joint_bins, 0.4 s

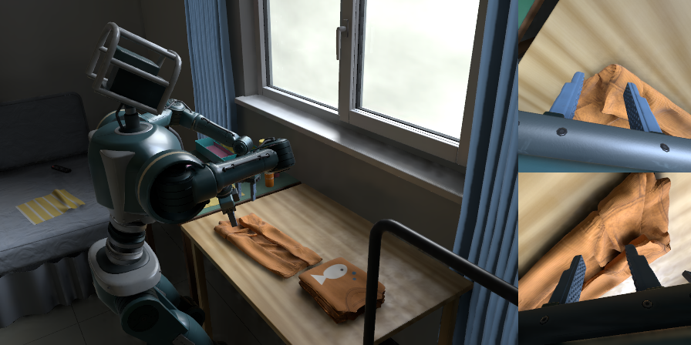R joints 91 -3 -116 105 -114 65 -43, 341 86 838, 25 10 -96, 32 93 18, 51. L joints 87 43 -110 96 86 -69 -94, 464 205 834, -1 -1 -100, 52 -85 0, 51. Torso joints 397. Base. Camera -272 -1196 1674, 45 79 -42, 86 -52 -5

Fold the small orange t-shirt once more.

120 93 129 86 145 123 72 117 122 120 129 112 137 124 68 117 129 128 128 128
